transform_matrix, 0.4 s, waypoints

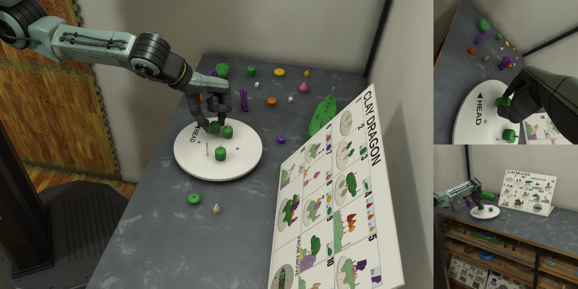R 501 -274 60, 13 -31 -94, 93 37 0, 10, tips 20 35 148, 21 75 150, 8 54 76, -13 52 67. Base. Camera 251 -992 715, 24 68 -69, 94 -34 -1
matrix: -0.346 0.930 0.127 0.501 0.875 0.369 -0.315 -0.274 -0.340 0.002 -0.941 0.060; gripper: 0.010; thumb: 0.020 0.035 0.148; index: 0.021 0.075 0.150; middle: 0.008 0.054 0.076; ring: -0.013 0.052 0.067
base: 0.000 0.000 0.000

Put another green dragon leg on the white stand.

matrix: -0.345 0.930 0.129 0.501 0.874 0.368 -0.316 -0.274 -0.341 0.004 -0.940 0.051; gripper: 0.000; thumb: 0.022 0.046 0.145; index: 0.023 0.065 0.147; middle: 0.008 0.053 0.076
